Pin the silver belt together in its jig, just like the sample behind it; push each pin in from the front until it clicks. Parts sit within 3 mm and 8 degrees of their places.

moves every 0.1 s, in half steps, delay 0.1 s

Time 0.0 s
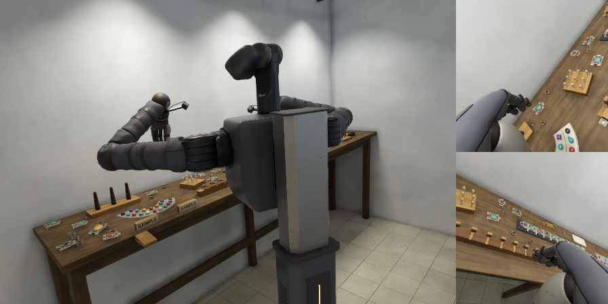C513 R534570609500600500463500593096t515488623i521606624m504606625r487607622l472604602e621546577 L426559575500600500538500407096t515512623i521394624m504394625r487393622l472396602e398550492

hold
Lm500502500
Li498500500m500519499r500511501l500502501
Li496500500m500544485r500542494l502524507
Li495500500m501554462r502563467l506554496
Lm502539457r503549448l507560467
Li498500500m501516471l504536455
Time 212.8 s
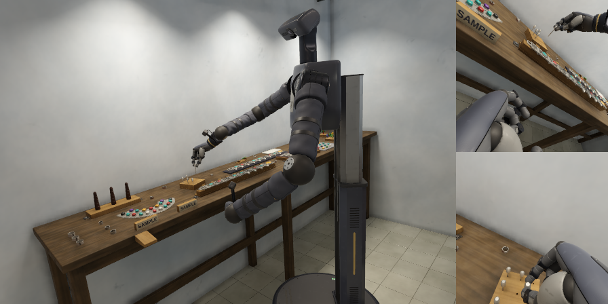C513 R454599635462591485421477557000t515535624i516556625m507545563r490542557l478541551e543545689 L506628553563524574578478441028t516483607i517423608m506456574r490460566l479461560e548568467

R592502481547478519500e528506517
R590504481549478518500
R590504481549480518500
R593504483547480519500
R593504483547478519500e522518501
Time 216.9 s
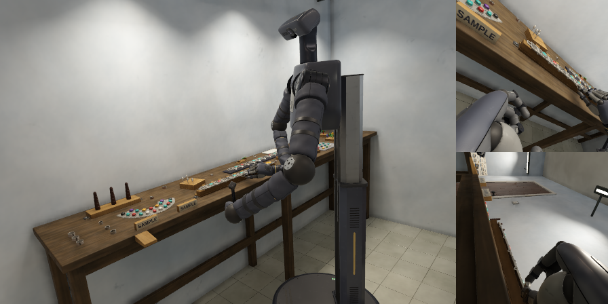C513 R514621634414536536449433445000t516536624i516556625m507545562r490543556l478542551e569564688 L506628553563524574578478441028t516483607i517423608m506456574r490460566l479461560e548567467

R489500511
R491500509t501508498i501491497
Rt500503499i500497499
Rt500499500i500501500
R500500502t500498500i500502500
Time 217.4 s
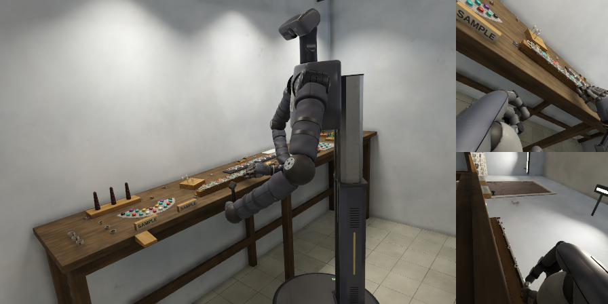C513 R513621635414536536449433445002t516534624i516557626m507545562r490543556l478542551e568564689 L506628553563524574578478441028t516483607i517423608m506456574r490460566l479461560e548567467

R502500500t500497500i500503500
R511502489
R520500479t499504500i500495500m499498512r500497510l501498509
R520500479t499504500i500495500
R514500484t499504501i500494500m500500509r500499508
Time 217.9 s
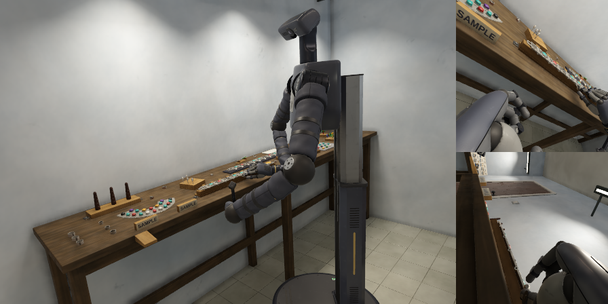C513 R516621632414536536449433445000t515535624i516556626m506543572r490540564l479539558e569565687 L506628553563524574578478441028t516483607i517423608m506456574r490460566l479461560e548567467

R507500491t500503500i501495499l500500502
Rt500504500i501496499
Rt500505500
Rt500505500i500499500
R500500502t500502499i499500500
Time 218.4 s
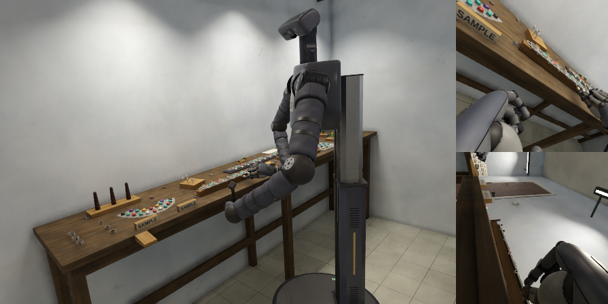C513 R516621631414536536449433445000t515540625i517552626m506544574r490540566l478539560e570566687 L506628553563524574578478441028t516483607i517423608m506456574r490460566l479461560e548567467

R495500505t501507498i501493498m500500499r500500499l500500499
R489498509t501505498i501494498m500500497r500500497l500500497
R485498512l501500497
R486500514m500500497r500500497
R486500514m500500497r500501498l500501498
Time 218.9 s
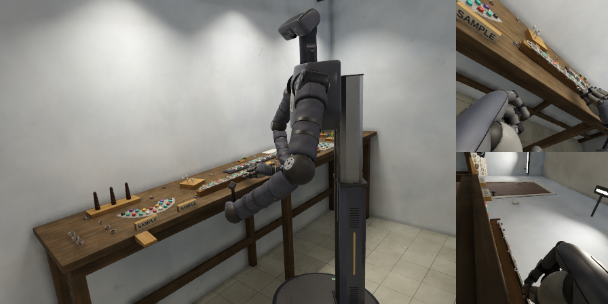C513 R514621633414536536449434445000t516540624i517551625m506544571r490540562l479539557e569565688 L506628553563524574578478441028t516483607i517423608m506456574r490460566l479461560e548567467

R484500516t500509497i502491497r500501498
R480500521t499507498i501492498m500500498r500501498l500501498
R479500523t500508498i501491497m500500498
R478500521t500509497i501490496m500500498r500501498l501500498
R482500518t500509498i501494498m500500498
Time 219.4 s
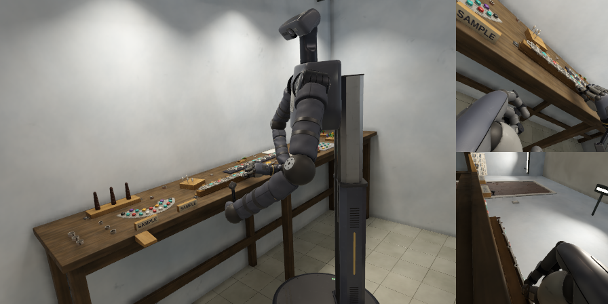C513 R511621636414536536449433445000t516540625i517550625m507544567r490542560l479541554e569563690 L506628553563524574578478441028t516483607i517423608m506456574r490460566l479461560e548567467

R486500516t500513496i502489496m500500499l501500500
Rt499511497i501492497
Rm500500501r500500501l500500501
hold
R488500514
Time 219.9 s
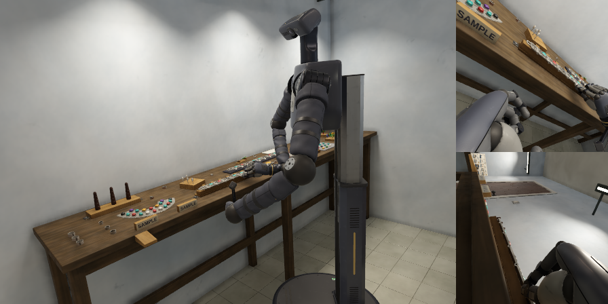C513 R511621636414536535449433445000t516539625i517549625m507544567r490542560l479541554e569563690 L506628553563524574578478441028t516483607i517423608m506456574r490460566l479461560e548567467

R497500504e492500499
R503494494500502500500
R505472489492502497500t500506498i501498499m500500502r500499501l500499501
R503446492483506492500t500498499i498511502m500500505r500498503l500500502
R489430491472512487500t500492499i498514501m500500506r500499505l500500502
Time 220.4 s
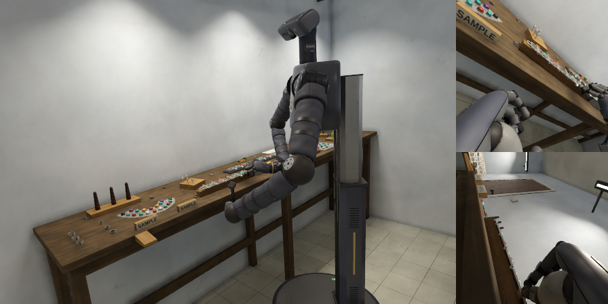C513 R512615635416541535446432451000t515538625i517550625m507544570r490541561l478540556e569560692 L506628554563524574578478441028t516483607i517423608m506456574r490460566l479461560e548568466

R469430492462518484500t500492499i498514500r500500505l500500502
R447450494456520483500i499508499m500500502r500500502l500500502e481480508
R431472496453520481500t500497500r500500501
R423488497453520481500l500500501
R421494497453520481500l501499502
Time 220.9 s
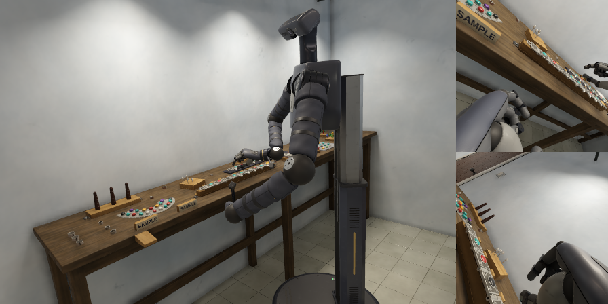C513 R496605633432569526428431494009t515530624i515563626m507544574r490540566l478540558e565556694 L506628553563524574578478441028t516483607i517423608m506456574r490460566l479461560e548568467

R419494498453520481500e465494490
R419496500453522481500e463492490
R419498500453522481500e465492490
R420498502453520479500
R420496502453520479500
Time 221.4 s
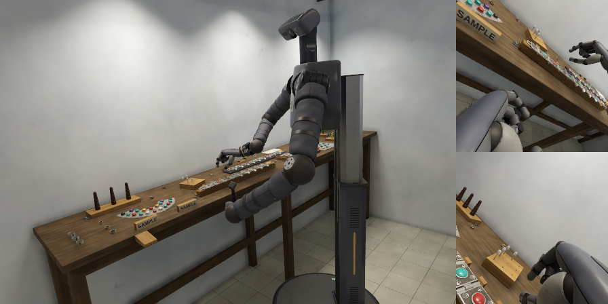C513 R476605632448585505420449532009t515530624i515563626m507544574r490540566l479539560e556554691 L506628553563524574578478441028t516483607i517423608m506456574r490460566l479461560e548567467

R420496502453520481500
R420498502453520481500
R420500502455520481500e462490482
R426500501457520481500e459488481
R434502500460518483500
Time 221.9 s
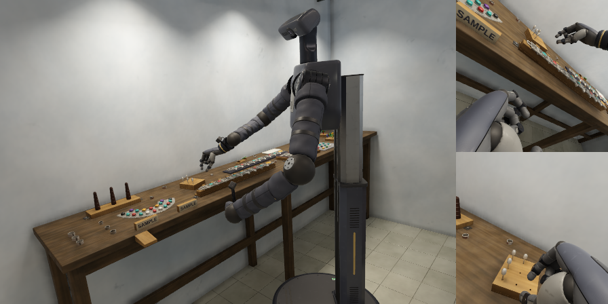C513 R455605631462589476423484562009t515530624i515563626m507544574r490540566l479539560e546552686 L506628553563524574578478441028t516483607i517423608m506456574r490460566l479461560e548567467

R452512502470514487500
R468522502481508492500
R486516500490504497500
R496506500
hold
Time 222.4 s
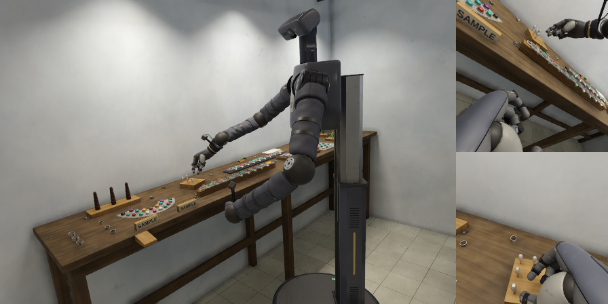C513 R447608630465586464427500569009t515530624i515563626m507544574r490540566l479539560e543553683 L506628553563524574578478441028t516483607i517423608m506456574r490460566l479461560e548567467

R502500500
R500502498
R489510491502500498500
R478520483501500494500
R478522481
R484522484502500498500
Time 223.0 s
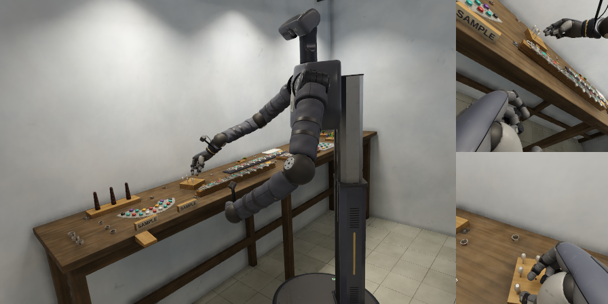C513 R444611627468588464427501569009t515530624i515563626m507544574r490540566l479539560e539555678 L506628553563524574578478441028t516483607i517423608m506456574r490460566l479461560e548567467

R491520491
R496518497t500504500i501495500
R500512498t500505500
R500506500t500505500i501494500
Rt500504500i500494500
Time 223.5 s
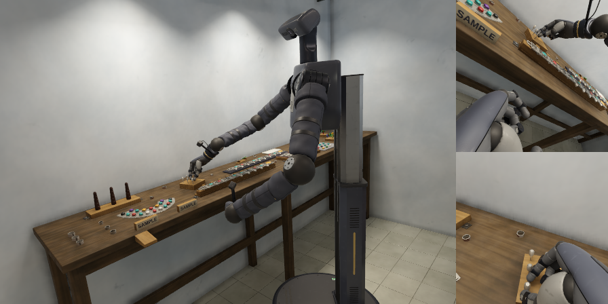C513 R443615626468588465427501569003t515534624i516559626m507544574r490540566l479539560e538557675 L506628553563524574578478441028t516483607i517423608m506456574r490460566l479461560e548567467

Rt500502500i500496500
Rt501504499i501495498l500500499
Rt501510497i502491496m500500497r500500497l500500497
Rt501513495i502488495
Rm500500497r500500497l501500497
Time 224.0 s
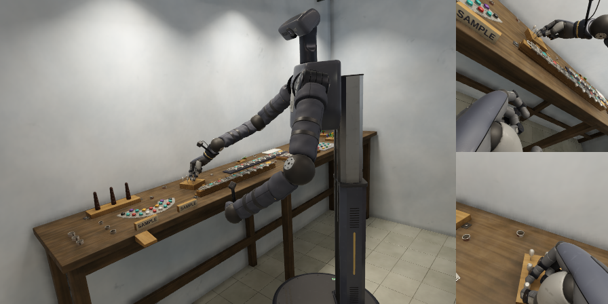C513 R443616626468588465427501569000t515535624i516556625m507544572r490540564l479539558e538557675 L506628553563524574578478441028t516483607i517423608m506456574r490460566l479461560e548567467

Rt501513496i502487495m500500497r500500497
Rm500500497l501501498
R500496500m500500497r500500497l500500498
R500478500e493486509
R500458500m500500497r500500497l500500498
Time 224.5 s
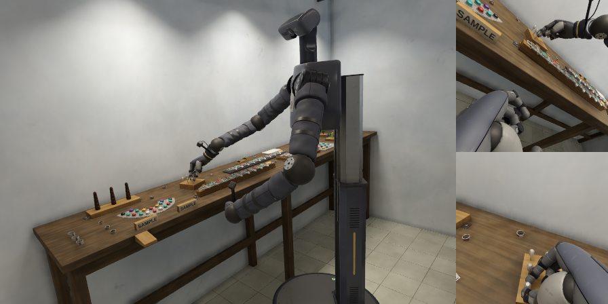C513 R443614626468588465427501569000t515536624i516556625m507544568r491540560l479540554e538555676 L506628553563524574578478441028t516483607i517423608m506456574r490460566l479461560e548568467

R504440498504498500500
R515434494510494503500m500500497r499501498l500501498
R541444491525488509500
R565464486540482515500e515490522
R578482482547478521500m500501498r500501499l500501499e518498518
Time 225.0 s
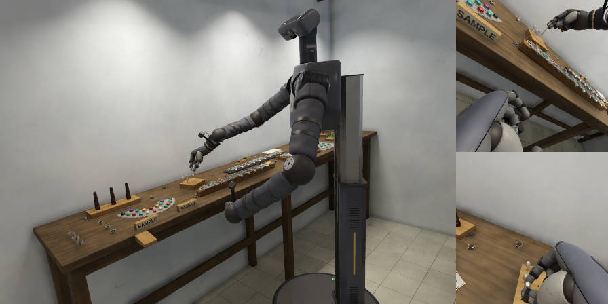C513 R451600625465591478423485561000t515536624i516556625m507544564r490541557l479541552e539551682 L506628553563524574578478441028t516483607i517423608m506456574r490460566l479461560e548568467

R580494482549478520500e520508512
R582502482551478520500e519514506
R582504482551478520500r500502499e516514502
R582504482551478520500e516514500
R583504484551478520500e514516498
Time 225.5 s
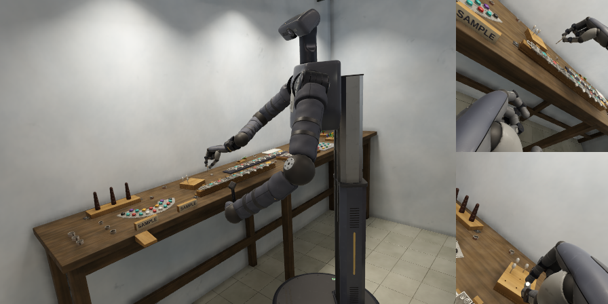C513 R472599621448585511420447528000t515536624i516556625m507545562r490543556l478542551e544554684 L506628553563524574578478441028t516483607i517423608m506456574r490460566l479461560e548567467

R583506484549478520500e514518496
R581506484549478520500e511518495
R581506484551478520500e511516493
R581506486551480520500
R583510486549480520500e536532496
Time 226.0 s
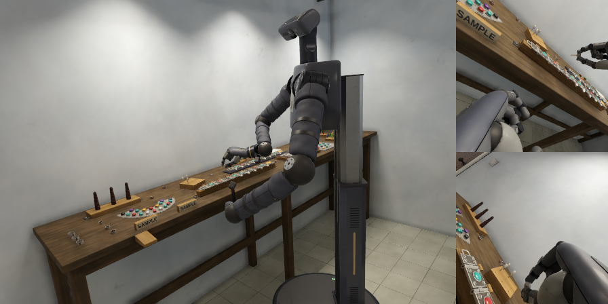C513 R494599618429562534431430483000t515536624i516556625m507545562r490543556l478542551e547558682 L506628553563524574578478441028t516483607i517423608m506456574r490460566l479461560e548567467

R581520486549478518500e561542503
R571544491544480517500e570544500
R560568493536484516500e553540488
R536582496521490510500e527534475
R512582499508496503500e511528471
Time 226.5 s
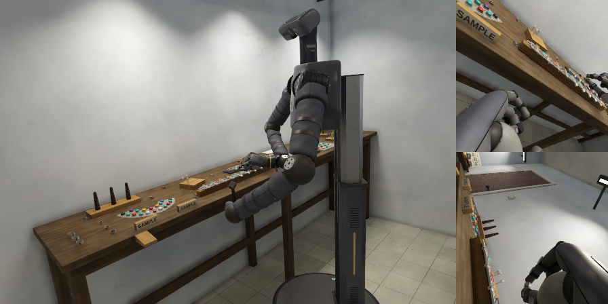C513 R510612616416537540446433449000t515536624i516556625m507545562r490543556l478542551e561569679 L506628553563524574578478441028t516483607i517423608m506456574r490460566l479461560e548567467

R498562502
R495538505
R493518507
R493506509
R491500509
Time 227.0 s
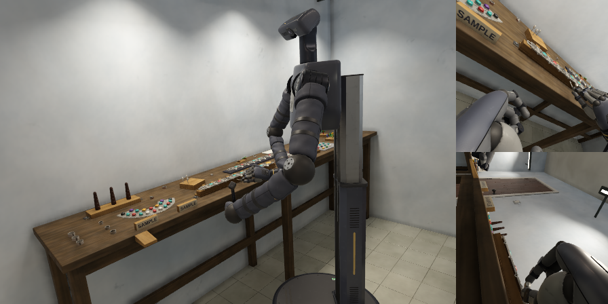C513 R509622617416537540446434448000t515536624i516556625m507545562r490543556l478542551e562572676 L506628553563524574578478441028t516483607i517423608m506456574r490460566l479461560e548567467

R491500509
hold
R498500502
hold
hold
R500498504500496500500
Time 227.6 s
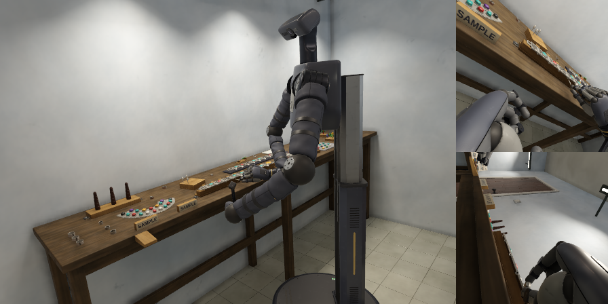C513 R508622619416537540446434448000t515536624i516556625m507545562r490543556l478542551e561571677 L506628553563524574578478441028t516483607i517423608m506456574r490460566l479461560e548567467

R499498508498494498500
R497498508
R495498507500498500500
R493498507t503513496
R493500507
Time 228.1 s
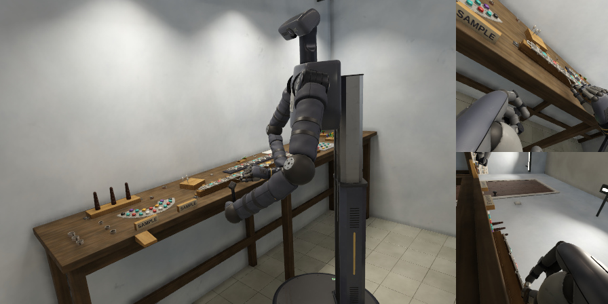C513 R507621620415538537447434447000t515536624i516556625m507545562r490543556l478542551e561569680 L506628553563524574578478441028t516483607i517423608m506456574r490460566l479461560e548567467

R495500507
R495500507
hold
hold
hold
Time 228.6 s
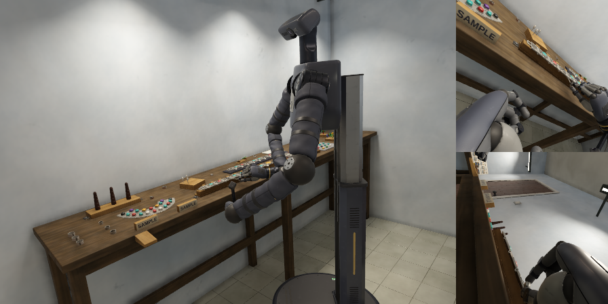C513 R506621622415538537447434447000t516536624i516556625m507545562r490543556l478542551e561569680 L506628553563524574578478441028t516483607i517423608m506456574r490460566l479461560e548567467

R495500505
R489500511
R486500516
R488500514
R489500511
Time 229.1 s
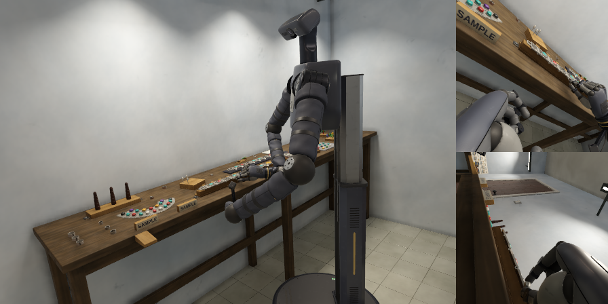C513 R503621624415538537447434447000t516536624i516556625m507545562r490543556l478542551e561567682 L506628553563524574578478441028t516483607i517423608m506456574r490460566l479461560e548567467

R489500511t501510497i502491497
Rt500503499i500497499
R498500502t500499500i500501500
Rt500498500i499502500
R502500498t500497500i500503500
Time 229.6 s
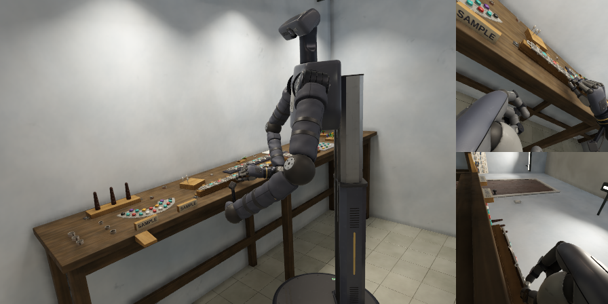C513 R502621625415538537447434447003t516534624i516558626m507545562r490543556l478542551e560567682 L506628553563524574578478441028t516483607i517423608m506456574r490460566l479461560e548567467

R511500489t500497500
R520500479t499505500i500495500m499498512r500497510l501498509e497508488
R520500479t499505500i500495500
R514500486t499505500i500494500
Rt500505500i501495500l500500502
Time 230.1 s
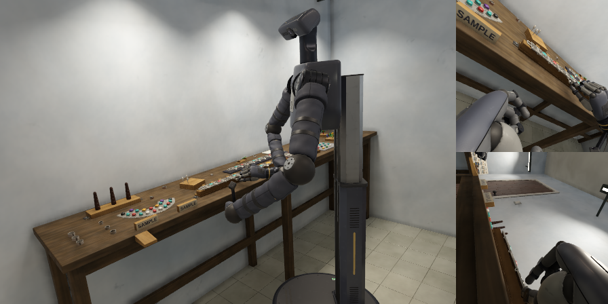C513 R506621621415538537447434447000t515537624i516554626m506543574r490540566l479539560e560569680 L506628553563524574578478441028t516483607i517423608m506456574r490460566l479461560e548567467

R504500498
Rt500505500
R500500500t501504499i501495499l500500499
Rt501505498i501494498m501500497r500500498l500500498
Rr500500497l500500497
Rm500500497r500500497
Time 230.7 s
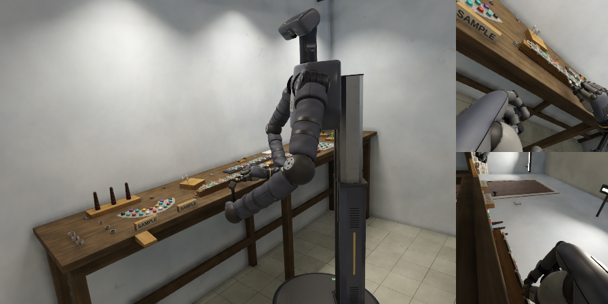C513 R506621621415538537447434447000t515540624i517551625m507543572r490540564l479539558e560569680 L506628553563524574578478441028t516483607i517423608m506456574r490460566l479461560e548567467

Rm500500497r500501498l500500498
R498500500r500501498l500501498
Ri500496499
R500500500m500501499
hold
R498500502
R491500507
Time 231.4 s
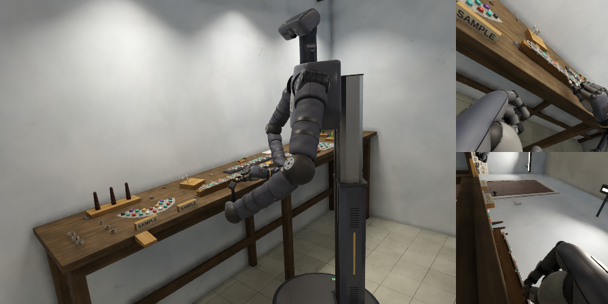C513 R506621621415538537447434447000t515539624i517550625m506544568r490541561l478540555e560569680 L506628553563524574578478441028t516483607i517423608m506456574r490460566l479461560e548567467

R487500512i501497499
R486500514t500504499
R486498514t500504498i501496498
R484498516t500508497i501493497
R482500518r500500499
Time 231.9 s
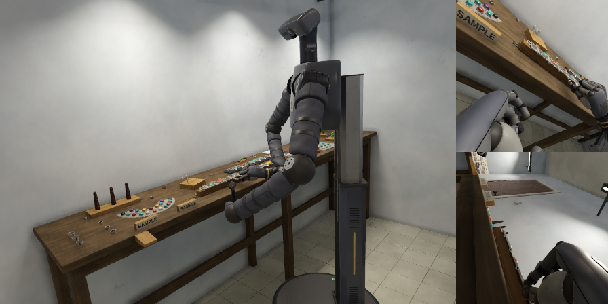C513 R503621624415538537447434447000t515538624i518548625m506544568r490541561l478540555e560567682 L506628553563524574578478441028t516483607i517423608m506456574r490460566l479461560e548567467

R480502521i501494498
R481500522m500500499
R481500522
R484500518t500511497i500493497
R486500516
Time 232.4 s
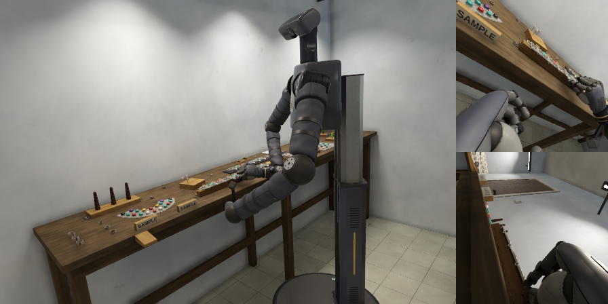C513 R501621626415538536447434447000t515538624i518548625m506544568r490541560l478540555e560565683 L506628553563524574578478441028t516483607i517423608m506456574r490460566l479461560e548567467

hold
hold
R495500507t501510497
R503494496500500500500t500507498i501494498
R505472491492502497500t500502499i500498499
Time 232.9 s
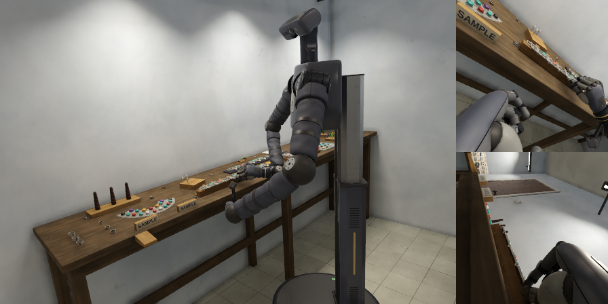C513 R501621626415538536447434447000t515539624i517550625m506544567r490541560l478540555e560566683 L506628553563524574578478441028t516483607i517423608m506456574r490460566l479461560e548567467

R501446492483506494500t500495500i499506500m500500503r500500502l500500501e496480519
R488430497473512489500t501490500i498516501m500499505r500499503l500500502e493472525
R470430506464518484500t500492500i498512500m500499505e493470527
R450450516458520483500m500500502r500500502l500500502e492472521
R432472524453520481500t500499500i500502500m500500502r500500502e488474516
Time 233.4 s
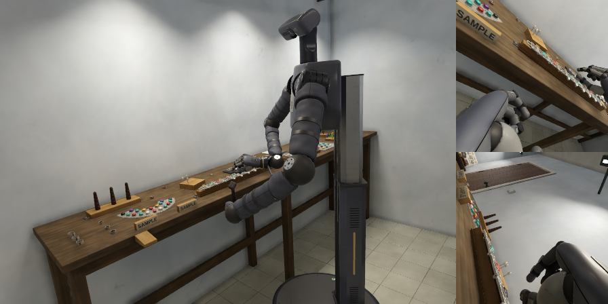C513 R497607625423555534436429469008t515530624i515562625m507543573r490540563l478540557e558559689 L506628553563524574578478441028t516483607i517423608m506456574r490460566l479461560e548567467

R421486530453520481500r500500502e485476512
R419494528453520481500r500500502l501499502e483480508
R419496530453520481500e481478506
R419496532453522481500e481478506
R419496534453522481500e482480504
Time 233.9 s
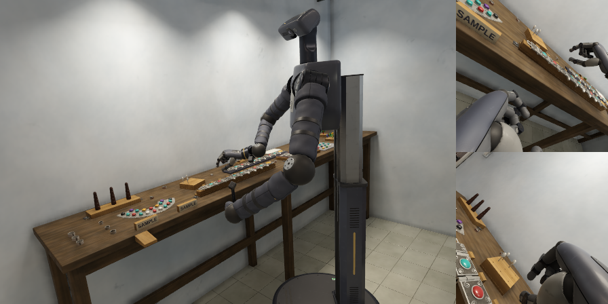C513 R474605633442580515422440517009t515530624i515563625m507543574r490540566l479539560e554553691 L506628553563524574578478441028t516483607i517423608m506456574r490460566l479461560e548568467

R419498532453520481500e480482500
R419496532455520481500e476480499
R419498532455520481500e473480497
R419498532453520481500e471482493
R421498532453520481500
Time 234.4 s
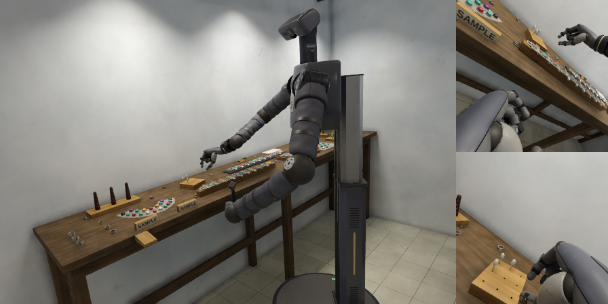C513 R453605641457590487420470552009t515530624i515563625m507543574r490540566l479539560e547548691 L506628553563524574578478441028t516483607i517423608m506456574r490460566l479461560e548568467

R425498531457520481500
R433502528462518484500
R450512520471514489500
R469522514481508492500
R487518506492504497500
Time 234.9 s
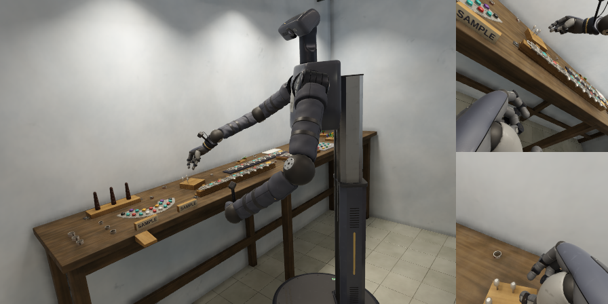C513 R438606646465587465427497568009t515530624i515563625m507543574r490540566l479539560e540547686 L506628553563524574578478441028t516483607i517423608m506456574r490460566l479461560e548568467

hold
R502500500500500500500
hold
hold
R491512489502500498500
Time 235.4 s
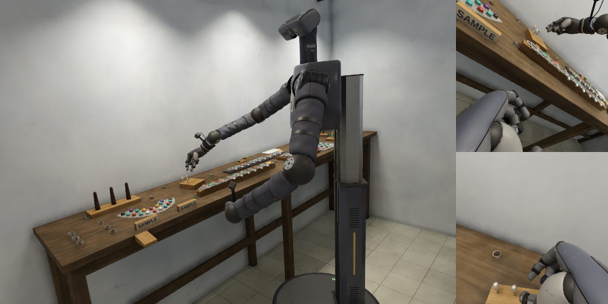C513 R437608647465586464427500568009t515530624i515563625m507543574r490540566l479539560e540547686 L506628553563524574578478441028t516483607i517423608m506456574r490460566l479461560e548568467

R479522480501500494500e472502471
R479524478e472502471
R484522484500500496500
R493522491
R496516497t500504500i500496500
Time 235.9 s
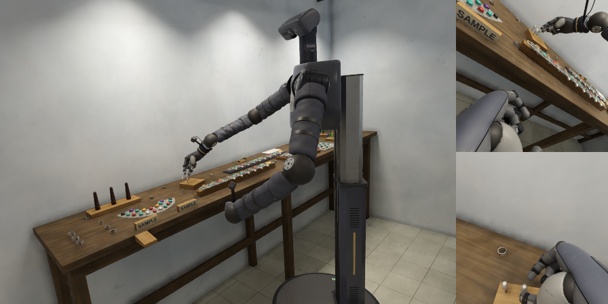C513 R433613642469588464427503568009t515530624i515563625m507543574r490540566l479539560e535548679 L506628553563524574578478441028t516483607i517423608m506456574r490460566l479461560e548567467

R500512498t500505500i500495500
R500506500t500505500i501494500
Rt500505500i501494500
Rt500502500i501494500
Rt500504498i500495498
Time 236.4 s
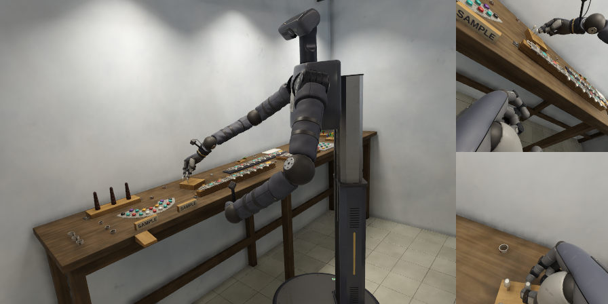C513 R433615642469588464427502568001t515535625i516558626m507543574r490540566l479539560e534549678 L506628553563524574578478441028t516483607i517423608m506456574r490460566l479461560e548567467

Rt501509497i501491496m500500497r500500497l500500498
Rt502514495i502489495
Rm500500497r500500497l501500497
Ri502488496m500500497r500500497
Rm500500497l501500498
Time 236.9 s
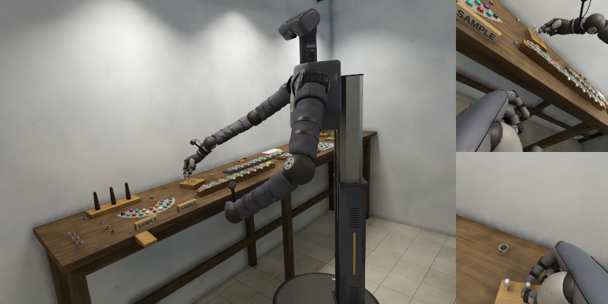C513 R433616642469588464427502568000t515536624i516556625m507544570r490540562l479539557e534549678 L506628553563524574578478441028t516483607i517423608m506456574r490460566l479461560e548567467

R500496500m500500497r500500497l500500498
R500478500
R500456498m500500497r500500497l500500498
R503438496504500502500
R513432490511496505500m500500497r499501498l500501498
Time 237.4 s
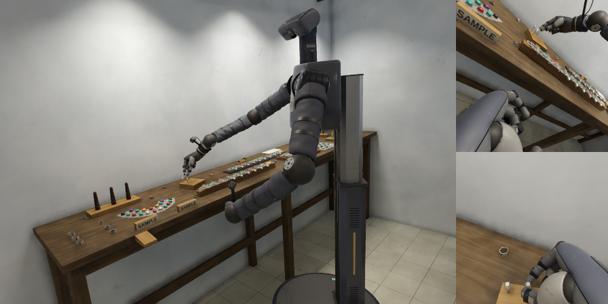C513 R433608642469588465427501568000t515536624i516556626m507544566r491540558l479539553e535547681 L506628553563524574578478441028t516483607i517423608m506456574r490460566l479461560e548567467

R540446477526488511500e511480527
R564464462540482515500
R579484452549480518500m500501498r500501499l500501499
R583496450551478520500
R583502450551478520500e514520498
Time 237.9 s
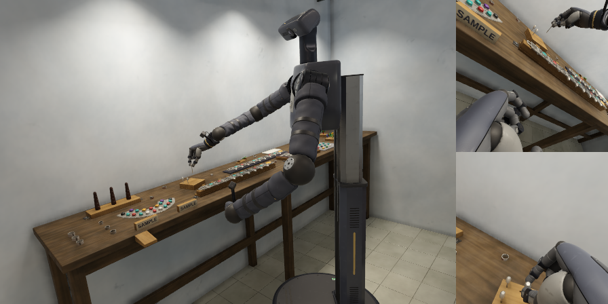C513 R449599633459591492420468551000t515536624i516556626m507545563r490541557l478541552e539546686 L506628553563524574578478441028t516483607i517423608m506456574r490460566l479461560e548568467

R583504452551478520500r500501499l500501499e509520493
R583506452551478520500e505522489
R583506452551478520500e504526483
R583506452551478520500e502526480
R583506452551478520500e499526478
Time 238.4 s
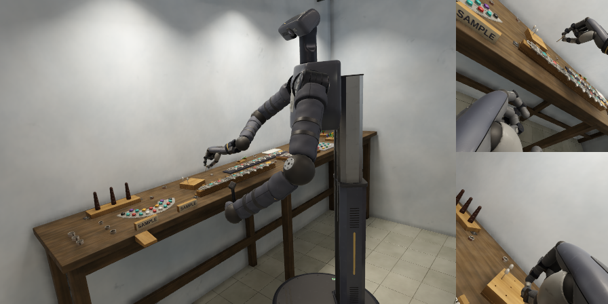C513 R468599623443579520422440516000t515536624i516556626m507545563r490542556l478542551e541552682 L506628553563524574578478441028t516483607i517423608m506456574r490460566l479461560e548567467

R583506454551478520500e499528474
R583508456551478520500e499528472
R581512456549478520500e509536473
R580518458549478518500e534552478
R570542463544480517500e558564481
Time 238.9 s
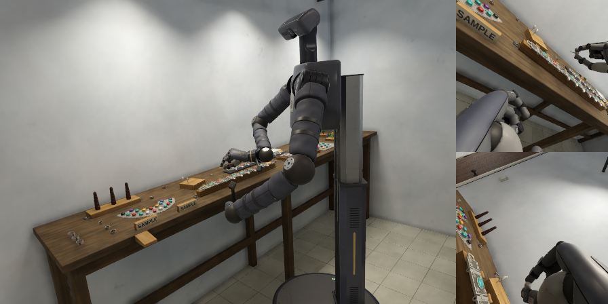C513 R492601610422550538438430465000t515536624i516556626m507545563r490542556l478542551e544562675 L506628553563524574578478441028t516483607i517423608m506456574r490460566l479461560e548568467

R557568471536484514500e557560475
R536582484521490510500e536544467
R513582492
R498564500
R495540505
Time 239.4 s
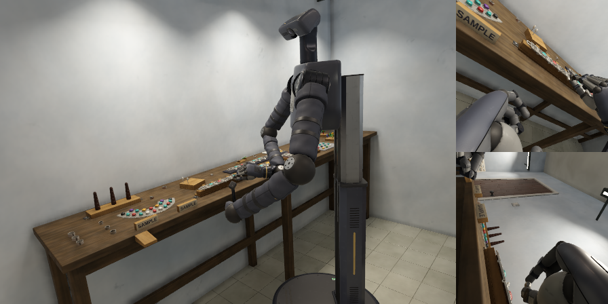C513 R500618606416537540446433448000t515536624i516556626m507545563r490542556l478542551e553573668 L506628553563524574578478441028t516483607i517423608m506456574r490460566l479461560e548567467

R493518509
R493508509
R491502511
R491500509
hold
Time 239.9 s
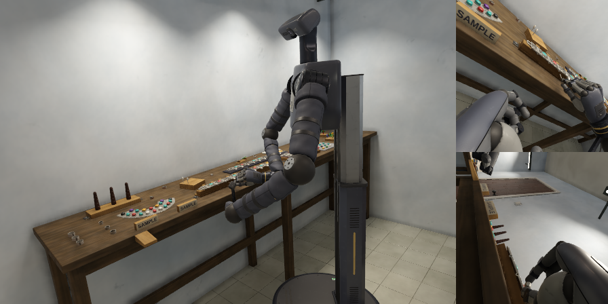C513 R498622609416537540446433449000t515536624i516556626m507545563r490542556l478542551e553573668 L506628553563524574578478441028t516483607i517423608m506456574r490460566l479461560e548567467

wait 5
R502500500
hold
hold
hold
R498498504502494502500
